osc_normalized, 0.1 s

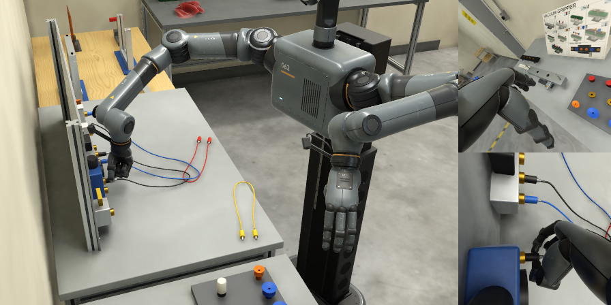R 621 -325 56, 51 26 -82, -63 -54 -56, 3, tips 13 32 108, 25 58 109, 6 45 63, -14 43 57. L 441 435 303, 0 0 -100, -71 -71 0, 96, tips 17 13 122, 29 -106 123, 6 -107 125, -18 -107 121. Base. Camera 1175 1002 1075, -52 -66 -54, -79 61 2

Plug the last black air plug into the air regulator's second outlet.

[-0.064, -0.009, 0.070, -0.024, 0.013, -0.077, 0.81, 0.006, -0.029, 0.007, 0.007, 0.038, 0.001, 0.000, 0.000, 0.013, -0.001, -0.002, 0.008, 0.000, 0.000, 0.000, 0.000, 0.000, 0.000, -1.00, 0.000, 0.000, 0.000, 0.000, 0.000, 0.000, 0.000, 0.000, 0.000, 0.000, 0.000, 0.000, 0.000, 0.000, 0.000]
